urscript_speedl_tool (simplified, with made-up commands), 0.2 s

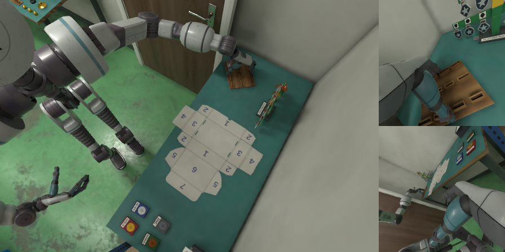R -595 1098 143, 25 3 97, 93 26 -25, 119, tips 21 -14 152, 30 130 154, 6 130 155. L 312 1153 779, 0 100 -1, -99 0 -13, 119, tips 22 17 150, 30 -129 154, 6 -128 155. Base. Camera 1183, 0 94 34, 100 0 0

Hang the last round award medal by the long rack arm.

right: speedl(in_tool([0.000, 0.000, 0.000, 0.00, 0.00, 0.00]), a=5)
right: rq_move(0)
right: set_thumb([0.000, 0.000, 0.000])
right: set_index([0.000, 0.000, 0.000])
right: set_middle([0.000, 0.000, 0.000])
left: speedl(in_tool([0.000, 0.000, -0.023, -0.01, 0.00, -0.51]), a=5)
left: rq_move(19)
left: set_thumb([0.000, 0.000, 0.000])
left: set_index([0.000, 0.000, 0.000])
left: set_middle([0.000, 0.000, 0.000])
set_base([0.000, 0.000, 0.00])
